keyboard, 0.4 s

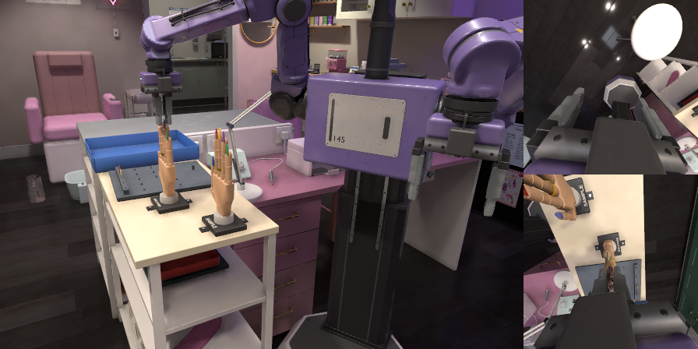R -255 221 1000, 0 100 0, -88 0 -48, 14. L 293 230 537, 0 100 0, -86 0 51, 94. Base. Camera 475, 1 35 94, 100 -2 0

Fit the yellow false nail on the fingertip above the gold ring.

R> a16 r35 w13
